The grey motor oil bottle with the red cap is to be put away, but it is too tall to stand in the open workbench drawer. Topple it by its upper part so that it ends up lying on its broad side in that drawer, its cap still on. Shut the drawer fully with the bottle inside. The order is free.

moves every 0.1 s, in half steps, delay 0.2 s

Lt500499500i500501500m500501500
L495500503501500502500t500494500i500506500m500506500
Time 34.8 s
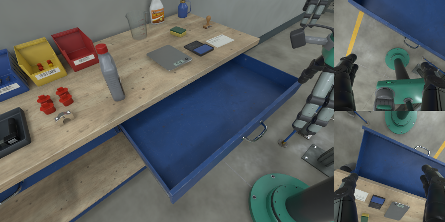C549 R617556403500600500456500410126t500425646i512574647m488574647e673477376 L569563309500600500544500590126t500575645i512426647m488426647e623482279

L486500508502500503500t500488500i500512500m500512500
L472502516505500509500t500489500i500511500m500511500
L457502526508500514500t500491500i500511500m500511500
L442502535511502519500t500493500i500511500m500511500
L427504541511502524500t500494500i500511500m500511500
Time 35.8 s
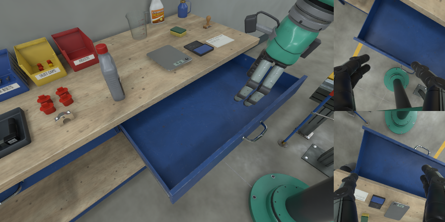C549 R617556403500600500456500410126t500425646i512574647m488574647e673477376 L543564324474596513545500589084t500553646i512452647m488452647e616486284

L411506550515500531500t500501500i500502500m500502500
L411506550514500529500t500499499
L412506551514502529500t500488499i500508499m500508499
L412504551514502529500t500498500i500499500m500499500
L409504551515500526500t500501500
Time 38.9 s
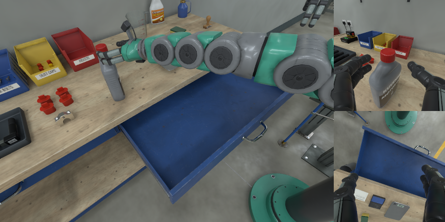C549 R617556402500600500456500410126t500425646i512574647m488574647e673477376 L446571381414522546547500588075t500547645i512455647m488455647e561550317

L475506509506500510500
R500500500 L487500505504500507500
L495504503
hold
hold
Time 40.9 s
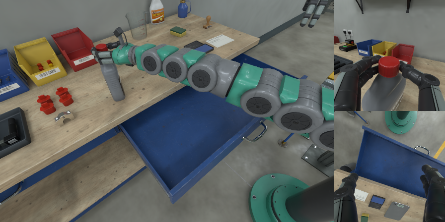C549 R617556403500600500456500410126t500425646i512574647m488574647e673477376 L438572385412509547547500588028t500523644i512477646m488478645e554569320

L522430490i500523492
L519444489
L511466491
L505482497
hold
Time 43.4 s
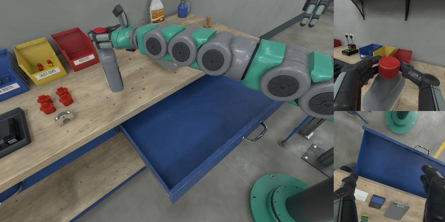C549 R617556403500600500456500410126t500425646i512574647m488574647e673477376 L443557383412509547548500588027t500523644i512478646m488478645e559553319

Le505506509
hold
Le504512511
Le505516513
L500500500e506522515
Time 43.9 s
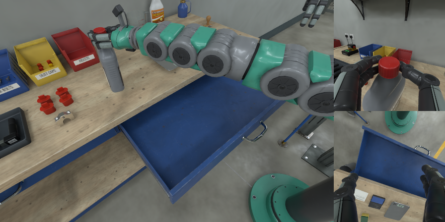C549 R617556403500600500456500410126t500425646i512574647m488574647e673477376 L442557382412509547548500588027t500523644i512478646m488479645e559554320

L505498497e508512510
L514490492e518472495
L525482488e523436480
L531488482
L538482481
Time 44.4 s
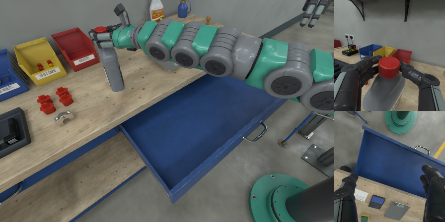C549 R617556403500600500456500410126t500425646i512574647m488574647e673477376 L444556382412508547547500588027t500523644i512478646m488478645e562555322

L538484479499498498500
L549482473
L563478465499498498500
R500500500 L573480459
L582486454499496498500
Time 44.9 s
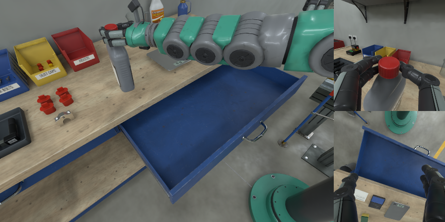C549 R617556403500600500456500410126t500425646i512574647m488574647e673477376 L456552375411508546546500589027t500523644i512478646m488479645e570535314

L589498455501492497500t500473489i500522491e578440479
L589516455498488497500e581452494
L588530456498488497500e577468498
L589536462499488498500
L587546475499490498500
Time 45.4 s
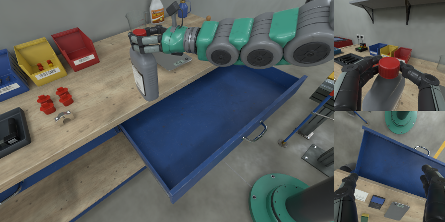C549 R617556403500600500456500410126t500425646i512574647m488574647e673477377 L480552363409508540540500592026t500523644i512479646m488479645e590519306

L585554489501494497500
L584562499501496497500
L585562508
L585568512499498498500
L584570515e541526537
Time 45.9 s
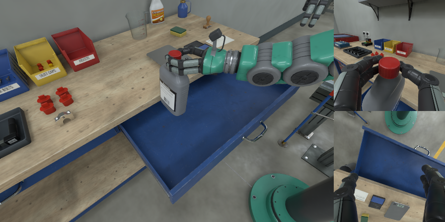C549 R617556403500600500456500410126t500425646i512574647m488574647e673477377 L504567357406508534534500594026t500522644i512479646m488479645e606517307

L582570516e539530538
L581570514e534534536
L579572515t500475489i500521492
L570576514
L552576512t500476490i500520492m500520493
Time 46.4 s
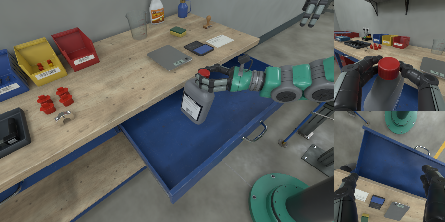C549 R617556403500600500456500410126t500425646i512574647m488574647e673477376 L527586359406508533534500594025t500522644i512479645m488479645e617524315

L533572509
L518568508e488552532
L507554505t500477491i500519493m500518494
L502536503t500478491m500517494
L501518502t500479491i500518493m500517494
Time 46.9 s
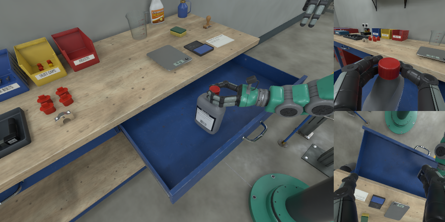C549 R617556403500600500456500410126t500425646i512574647m488574647e673477376 L537605361406508533533500594024t500521644i512480645m488480645e617538323

L501508502m500517494
Lt500480492i500517494m500516494
L500498500
hold
hold
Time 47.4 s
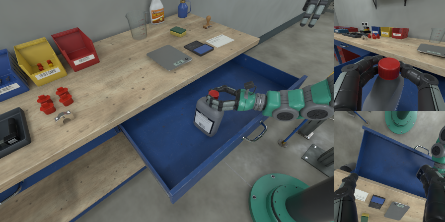C549 R617556403500600500456500410126t500425646i512574647m488574647e673477376 L537609361406508533534500594024t500521644i512480645m488480645e615543325

hold
L500500500t500488496i500510497m500510497
L498500501t500498500i500502500m500502500
Lt500501500i500499500m500499500
L496498500500498500500t500501500i500499500m500499500
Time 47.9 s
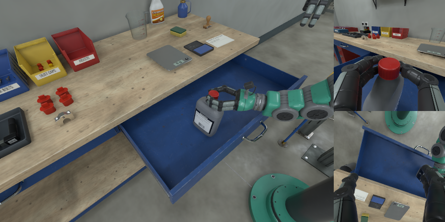C549 R617556403500600500456500410126t500425646i512574647m488574647e673477376 L537610361406508533534500594025t500522644i512479645m488480646e615543325

L494498501499494498500t500501499i500499499m500498499
L489496501499490494500t500501500i500498500m500498500
L480494502498482492500t500507500i500492500m500491500
L472492504498474488500t500515500i500484500m500484500
L470494503498468485500t500518501i500482501m500482501
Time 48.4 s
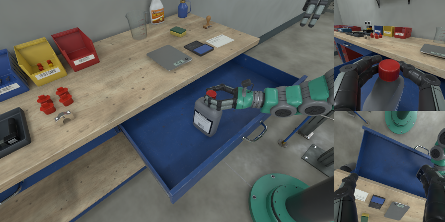C549 R617556403500600500456500410126t500425646i512574647m488574647e673477376 L534609361404511528528500596032t500525645i512476645m488476646e615542326

L468500500498468485500t500519501i500481501m500482501
L470510496498468485500t500518500i500482500m500482500
L473514492501468486500t500518500i500482500m500482500
L474518487500470484500t500518500i500481500m500482500
L470520483500474484500t500518500i500481500m500482500
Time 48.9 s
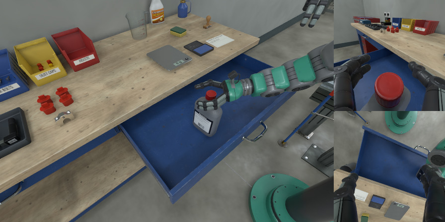C549 R617556403500600500456500410126t500425646i512574647m488574647e673477376 L526609361403524499498500600084t500552646i512450647m488450647e613539333

L463518479502484483500t500515500i500485500m500487500
L460518474504494482500t500510499m500491499
L455514472504498482500i500497500
L451516470504500482500t500501500
L452516472504502479500
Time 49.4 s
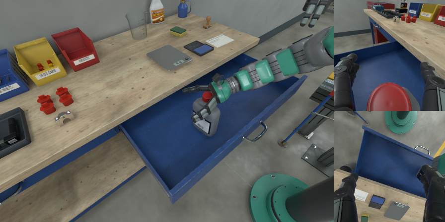C549 R617556403500600500456500410126t500425646i512574647m488574647e673477376 L516614355410540483482500598126t500575645i512426647m488428647e605540333

L454512471503500480500t500499500
L458502473504500482500
L461488476505502484500
L468458479504502486500
L476430486503502489500
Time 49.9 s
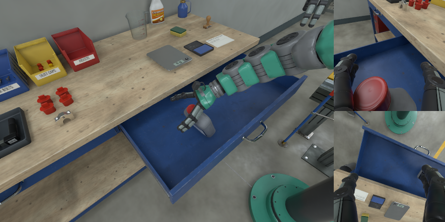C549 R617556403500600500456500410126t500425646i512574647m488574647e673477376 L504617347419556484481500598126t500575645i512426647m488426646e594538323

L485418490502500492500
L488414491501500493500
L491430496500500496500
L495456498501500497500
L497480499
